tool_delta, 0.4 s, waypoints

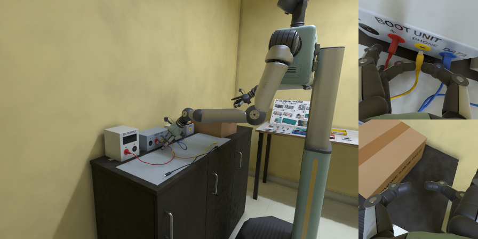R 464 209 1624, -76 61 24, 15 -21 97, 21, tips 0 -20 129, 23 102 129, 0 18 131, -23 103 129. L -78 371 1151, -57 77 28, 38 -5 92, 6, tips 0 13 129, 23 -74 147, 0 -11 130, -23 -74 146. Base. Camera 1270, 0 20 98, 100 -1 0

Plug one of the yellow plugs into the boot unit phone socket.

R500500499500500500501t500500500i500500500m500499500r500500500 L500483462500500500494t500488493i500497499m500517490r500498499 B500499500
